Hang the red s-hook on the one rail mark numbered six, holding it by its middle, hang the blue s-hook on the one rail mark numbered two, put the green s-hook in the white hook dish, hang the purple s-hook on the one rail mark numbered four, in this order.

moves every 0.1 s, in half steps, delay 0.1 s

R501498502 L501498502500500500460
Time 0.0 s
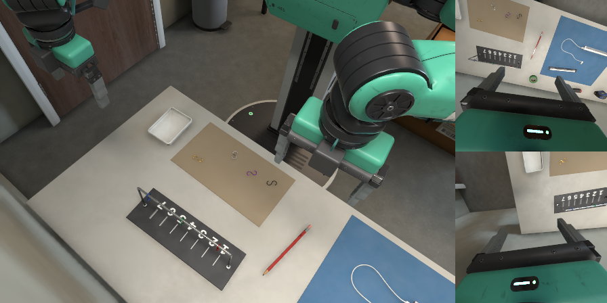C557 R434626362501600500583499445110e417581454 L535611308500600500583500445110e627568317

L500502503501494502460
L498506504502486503460
L497512502503478505460
L495518503505470507460
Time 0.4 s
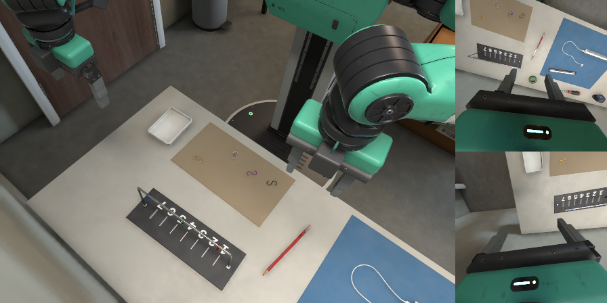C557 R433626362501600500583499445110e417581454 L535612308499600501587502451051e627569317

L493522505505464507475
L492524506504462509500
L491522504504462509500
L492522503506462508500
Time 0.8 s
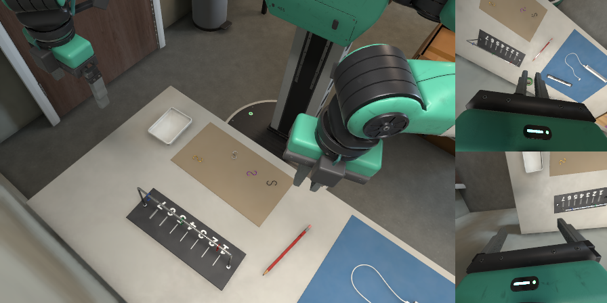C557 R434626362501600500583499445110e417581454 L533617309492600504597509478016e630572316

L493522505506462508500
L492524506506462508500e507508500
L492522506504462509500
L491520504504462509500
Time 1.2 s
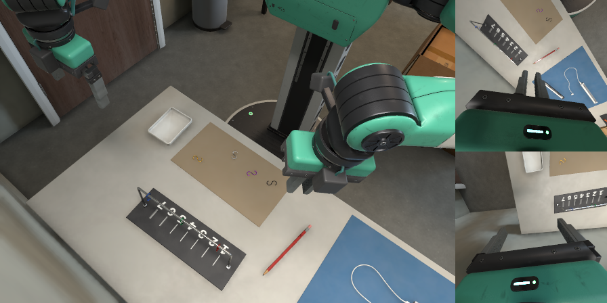C557 R434626362501600500583499445110e417581454 L531622309486599505599514503016e631574316

L492522506506462508500
L491522504506462508500
L492522503506462508500
L493524505506462508500
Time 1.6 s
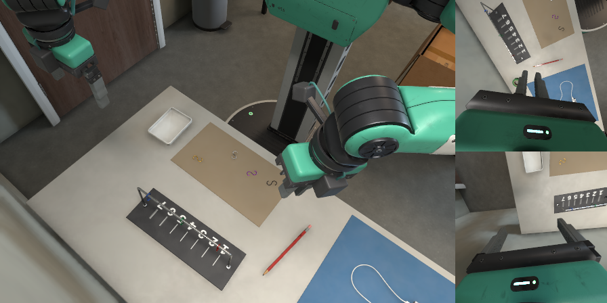C557 R434626362501600500583499445110e417582454 L529628310478598503592519534016e634577316

L492522506504462509500
L491522504504462509500
L491522504504462509500
L492522503506462508500e502508499
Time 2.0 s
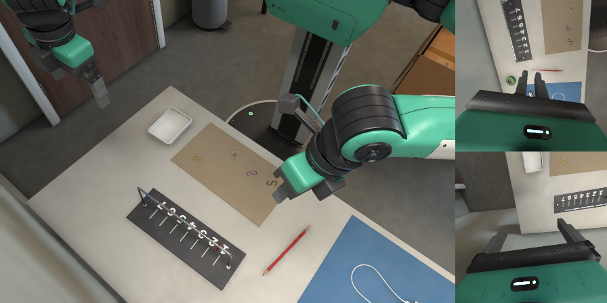C557 R434626362501600500583499445110e417582454 L527633311472596500577523559016e636579316

L493522505506462508500e502506499
L492522506506462508500e502506499
L492522506504462509500
L491522504504462509500
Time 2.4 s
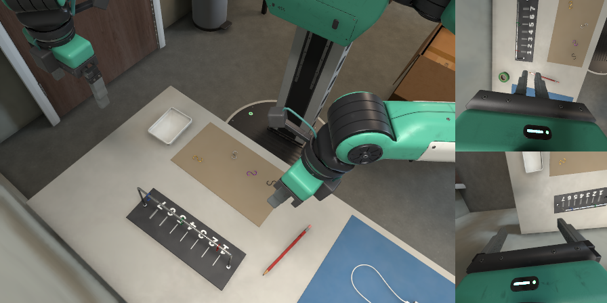C557 R434626362501600500583499445110e417581454 L525638311467594495557524579016e636580316

L492522503506462508500
L492524506506464508500
L491522504504464509500
L491522504504462509500
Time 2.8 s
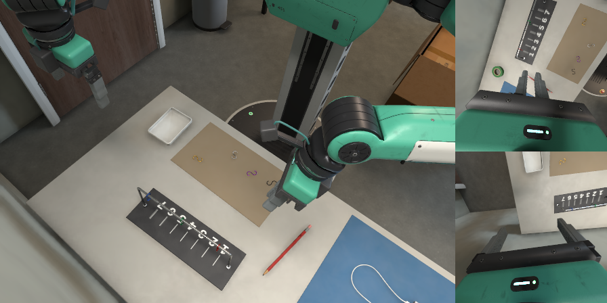C557 R434626362501600500583499445110e417581454 L523643312464593490535523591016e636582316

L492522506506462508500
L493524505506462508500
L492522503506460508500e485508496
L491522504506462508500e482508496
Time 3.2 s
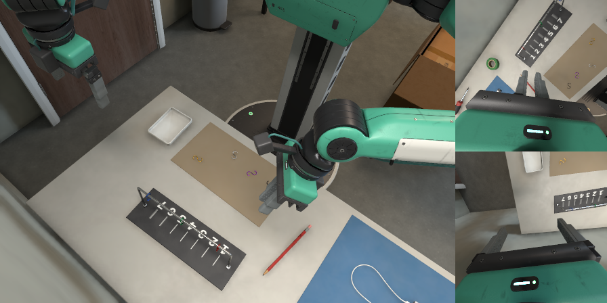C557 R434626362501600500583499445110e417581454 L521648312462591483507521598016e635585315

L491522504504462509500e482512496
L492522506504462509500
L493522505506462508500
L492522503506462508500
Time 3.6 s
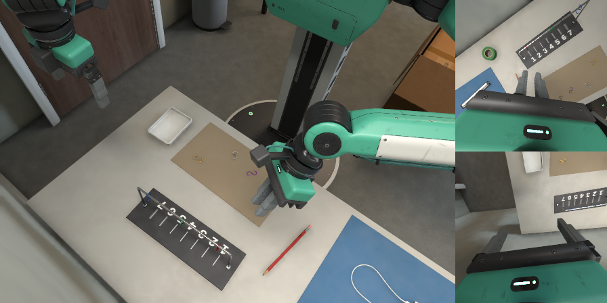C557 R434626362501600500583499445110e417581454 L519653313462589475475516595016e631588314

L491522504505462507500
L491522504503462508500
L492522506504462509500
L492522506506462508500e475520496
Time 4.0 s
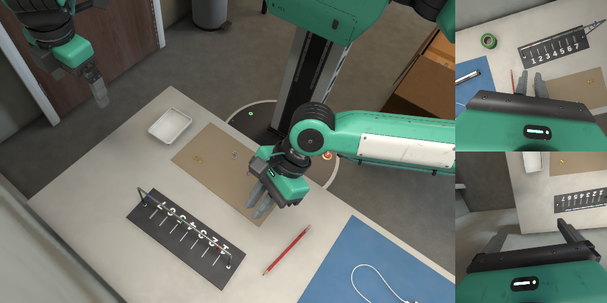C557 R433626362501600500583499445110e417581454 L517659314465588468448510585016e626593313

L493522505506462508500e470514497
L492522503506462508500e472518498
L489528498506464508500
L483538490505466507500
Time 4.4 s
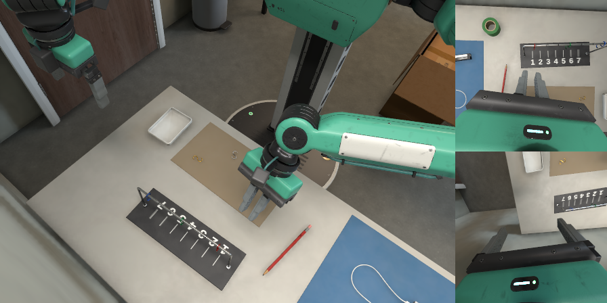C557 R433626362501600500583499445110e417582454 L515664314470588463427503568016e620597313

L480540482502474506500
L480538475
L486526480
L496510491500500500500
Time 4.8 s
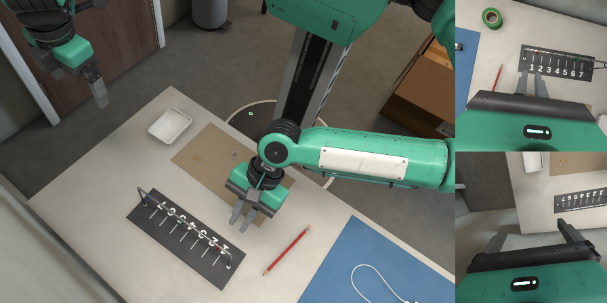C557 R433626362501600500583499445110e417582454 L511672310472588461419500559016e616601313

hold
hold
hold
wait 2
L502498503
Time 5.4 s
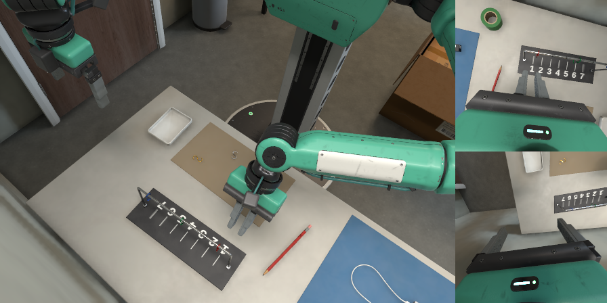C557 R433626362501600500583499445110e417582454 L510672309472588461419500559016e615602313

L502496503
hold
hold
L500500500
L489510491500498500500
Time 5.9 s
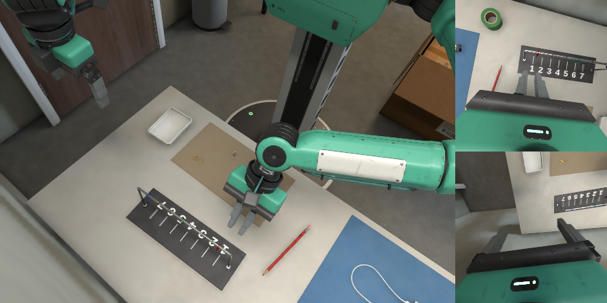C557 R433626362501600500583499445110e417582454 L511672310472588461419500559016e615602313

L476518480
L467522474
L467520472498498501500e465510503
L475514476e472504503
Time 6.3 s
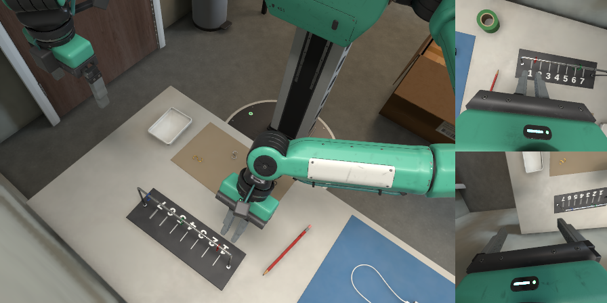C557 R433626362501600500583499445110e417582454 L505676305472588461419500558016e609605314

L485506479
L495500489
hold
L501498502
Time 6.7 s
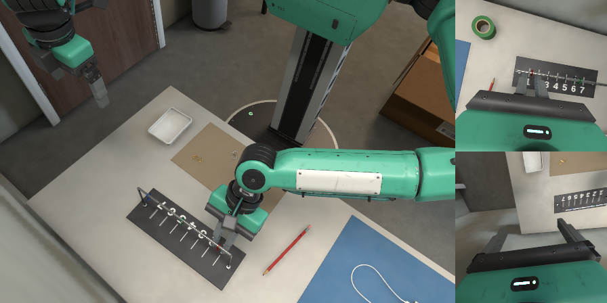C557 R433626362501600500583499445110e417581454 L502678301472587460418500558016e607605314

L501498502500500500484
hold
hold
hold
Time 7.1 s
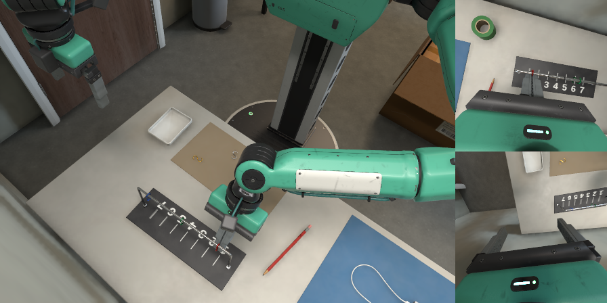C557 R433626362501600500583499445110e417581454 L502678301473587460418500558001e607605314

hold
hold
L502494503
L505490507
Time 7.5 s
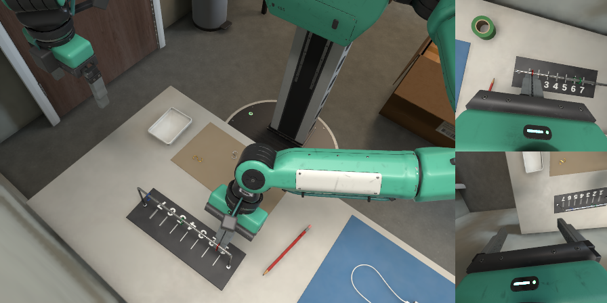C557 R433626362501600500583499445110e417581454 L502678302472587460418501558001e607605314

L508486511
L510486517
L507488527
L496490540
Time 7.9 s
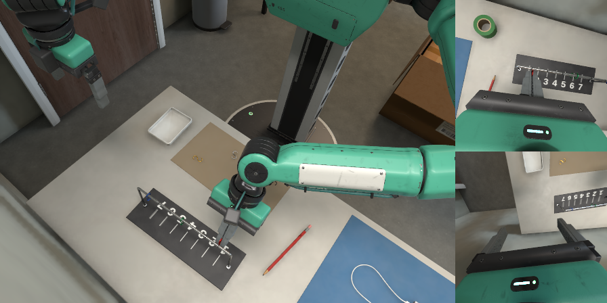C557 R433626362501600500583499445110e417581454 L503675304472587460418500558001e608604314

L465492550
L434496555
L416500558e404508517
L414500559e405506522
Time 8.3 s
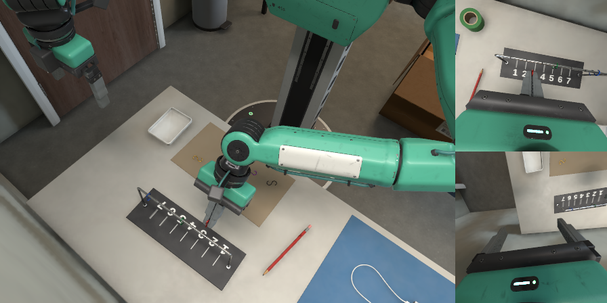C557 R433626362501600500583499445110e417581454 L491675316473588460418501557001e594605316

L419498558e410506525
L424496555
L440496543
L458498530
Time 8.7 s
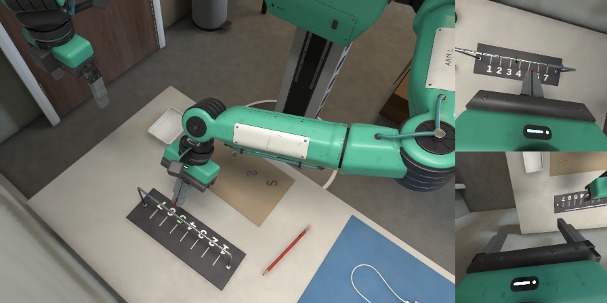C557 R433626362501600500583499445110e417581454 L476675326473588460418501557001e580606320

L482498516
L496498505
L503498500
hold
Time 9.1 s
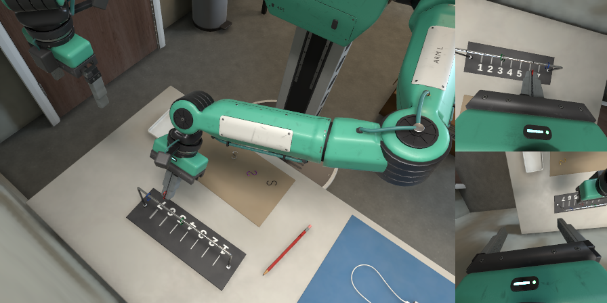C557 R433626362501600500583499445110e417581454 L472675329473587460418501557001e574607323

hold
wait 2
L504498499
hold
hold
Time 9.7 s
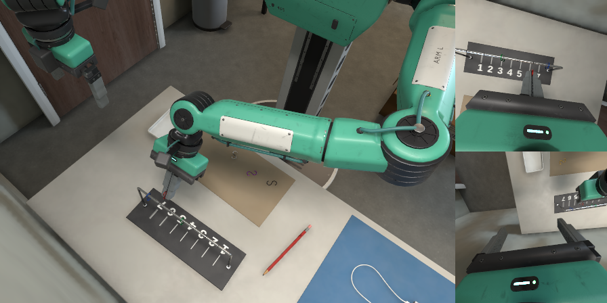C557 R433626362501600500583499445110e417581454 L472675329472587460418501557001e574607323

hold
L496502491
L490506483
L490506483
L492506486
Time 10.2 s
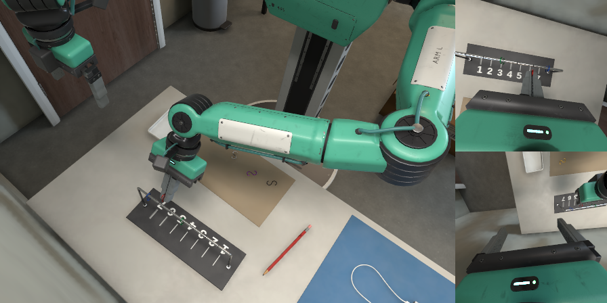C557 R433626362501600500583499445110e417581454 L471676327473587460418501558001e574607323

L496506491
L498506494501500502515
L500504497
L502500499500500500500
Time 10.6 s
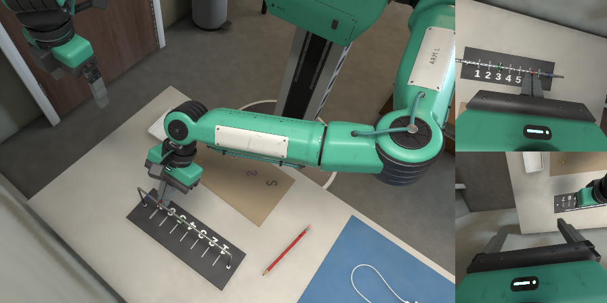C557 R433626362501600500583499445110e417581454 L470677324472588460418500558001e573608324

hold
hold
hold
hold
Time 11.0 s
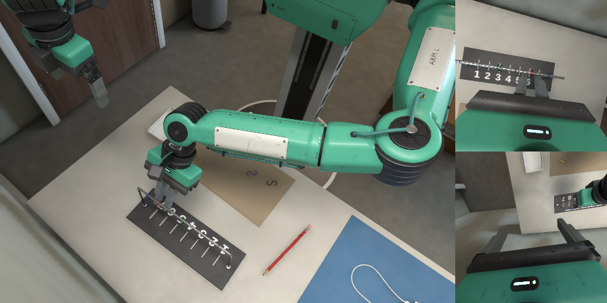C557 R433626362501600500583499445110e417581454 L469678324472588460418500558016e573609324

L511496512
L515492524
L499492530
L481496531
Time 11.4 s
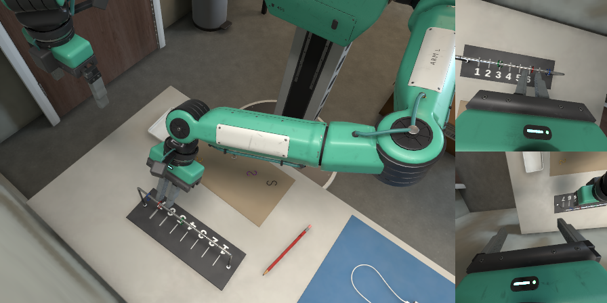C557 R433626362501600500583499445110e417581454 L471677327472588460418500558016e573608324

L473500527
L477500519
L488498511
hold
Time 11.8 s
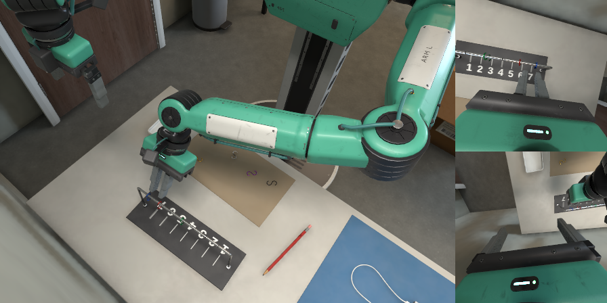C557 R433626362501600500583499445110e417581454 L465677332472588460418500558016e568609327

hold
hold
hold
hold
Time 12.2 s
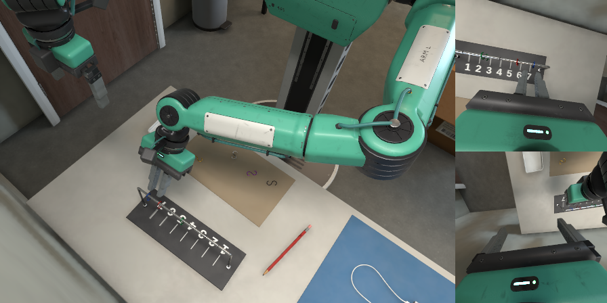C557 R433626362501600500583499445110e417581454 L465677332472588460418500558016e568609327

hold
L498500494
L492500486
L490502483
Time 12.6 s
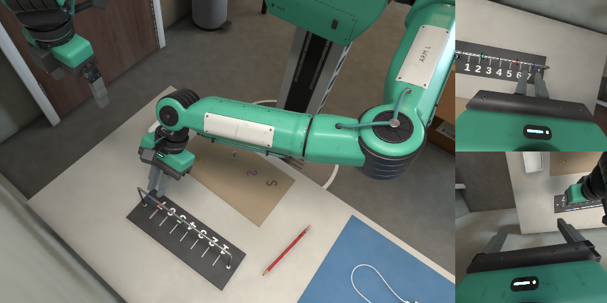C557 R433626362501600500583499445110e417581454 L465677331472588460418500558016e567609327

L491502484
L494500492
hold
L503498500
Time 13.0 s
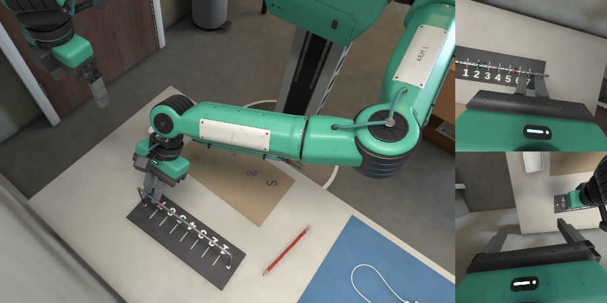C557 R433626362501600500583499445110e417581454 L462678329472588460418500558016e566610328

L504498499500500500484
hold
L503498500
hold
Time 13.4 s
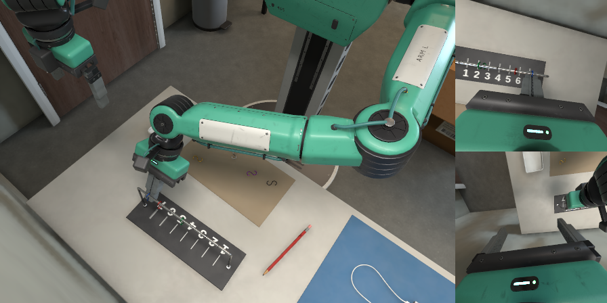C557 R433626362501600500583499445110e417581454 L463678329473588460418500558001e566610328

hold
hold
L505494504e496492501
L506488505
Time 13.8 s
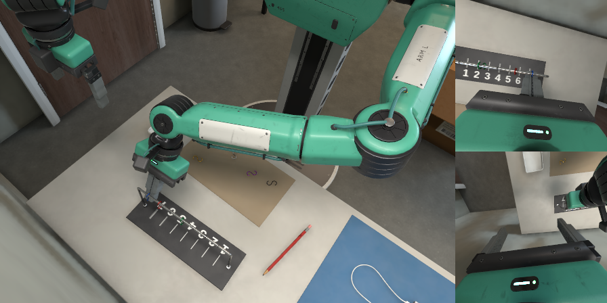C557 R433626362501600500583499445110e417581454 L463678329473588460418500558001e566609327

L510486510
L515486514
L528486512
L543488506
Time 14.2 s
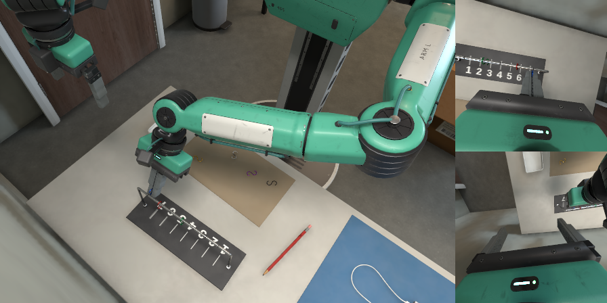C557 R433626362501600500583499445110e417581454 L465675331472588460418500558001e567607327

L562494480
L576496455
L585498439
L586498438
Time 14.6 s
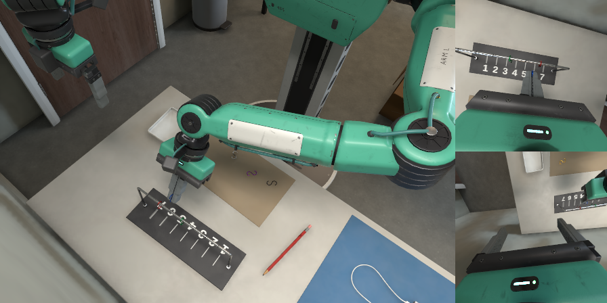C557 R433626362501600500583499445110e417581454 L480674323472588460418500558001e583606319

L583498441e587490474
L576498448e579486480
L561498459
L544498469
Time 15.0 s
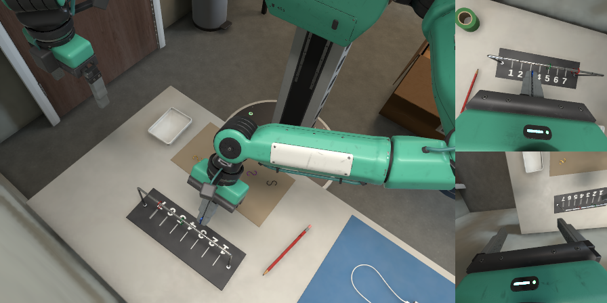C557 R433626362501600500583499445110e417581454 L494674313472588461418500558001e596604315

L523498484
hold
hold
hold
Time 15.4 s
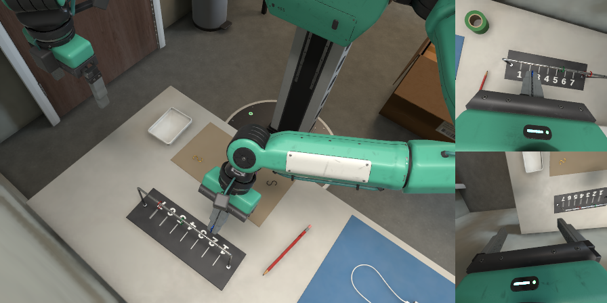C557 R433626362501600500583499445110e417581454 L498674310473588461418500558001e603604314

L501498502498500501500
hold
L497504492
L491508484
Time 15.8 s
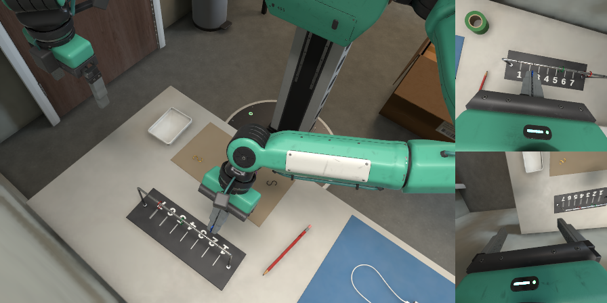C557 R434626362501600500583499445110e417581454 L498675309472587460418500558001e602604314

L488510484
L491508487
L494508492
L499506496500500500515
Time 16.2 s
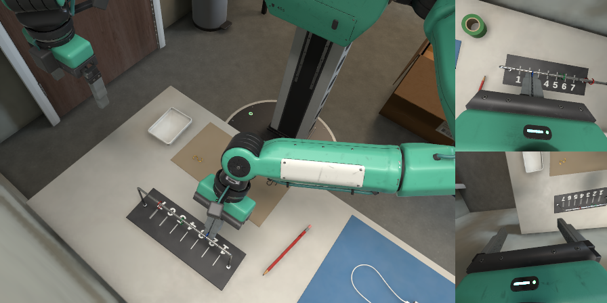C557 R433626362501600500583499445110e417581454 L496677306472587460418500558001e601605315

L502504499
hold
hold
L501498502
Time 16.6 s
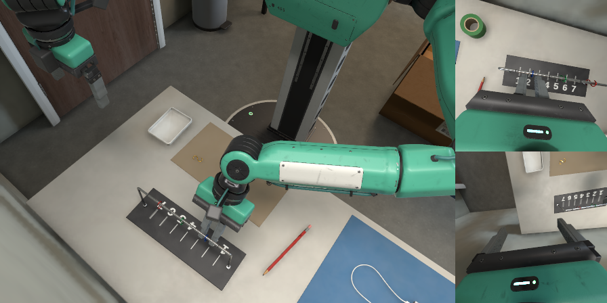C557 R433626362501600500583499445110e417581454 L496678306472587460418500558016e600606315

hold
hold
hold
L506494518
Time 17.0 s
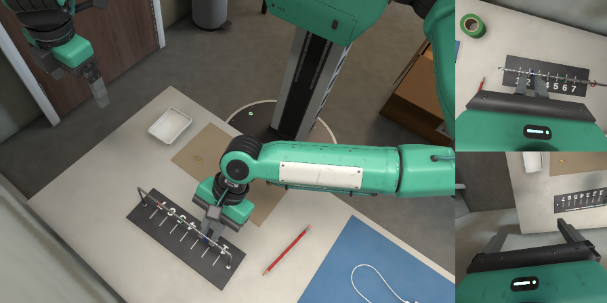C557 R433626362501600500583499445110e417581454 L495678306472587460418500558016e600606315

L504492536
L478492548
L450498551e438506513
L443500544e432500515
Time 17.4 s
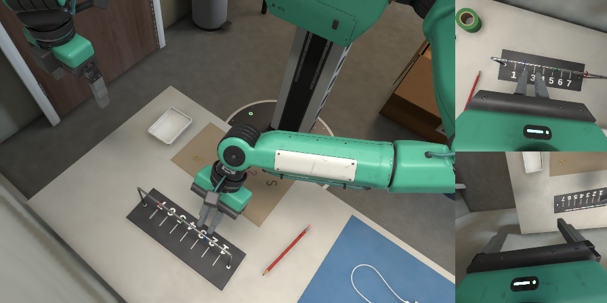C557 R434625362501600500583499445110e417581454 L491677314472587460418500558016e594606316

L456498531e448500513
L480498517e471504508
L496498508e492504503
Le498504501
